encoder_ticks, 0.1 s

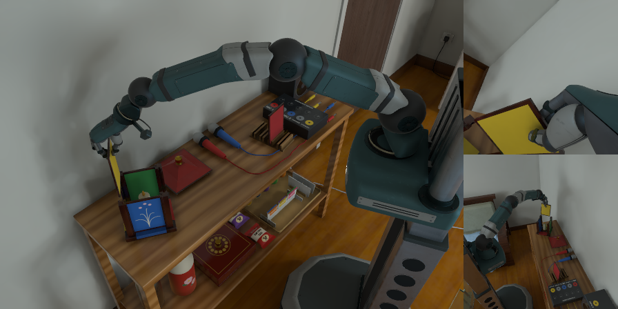R joints -20 58 52 28 -19, 793 272 312, 16 -14 -98, 82 57 5, 0, tips 15 39 124, 24 54 126, 6 54 126. Torso joints 750. Camera 180 909 1052, 26 -69 -68, -94 -35 -1
1820,2710,2641,2367,1836,0,15,39,124,24,54,126,6,54,126,750

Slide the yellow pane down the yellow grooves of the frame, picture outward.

1819,2713,2645,2355,1821,0,17,54,118,22,45,122,5,46,122,750
